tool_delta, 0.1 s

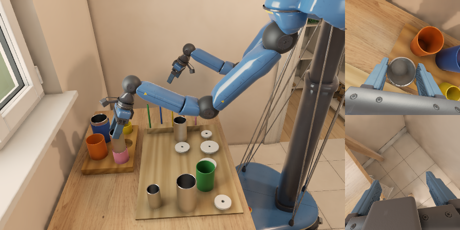R -31 703 1488, -45 87 18, 47 6 88, 94. L -278 641 861, -43 89 -14, -33 -1 94, 56. Base. Camera 1587, -3 55 83, 100 5 0

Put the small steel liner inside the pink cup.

R500500500 L496500505500500500490 B500500500
